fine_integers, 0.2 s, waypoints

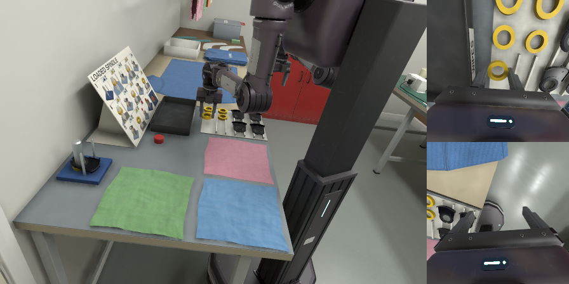R 495 -214 148, 0 0 -100, 0 -100 0, 110. L 420 192 49, 0 0 -100, -43 -90 0, 44. Base. Camera -538 678 606, 73 -41 -55, -42 -90 12
49478,-21422,14761,31409,-6,-32,11000,42003,19164,4933,30625,-6988,47,4395,0,0,0

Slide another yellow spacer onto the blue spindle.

49438,-21391,14766,31409,-4,-15,11000,41737,22569,6416,30943,-5412,28,3399,-4,-15,2
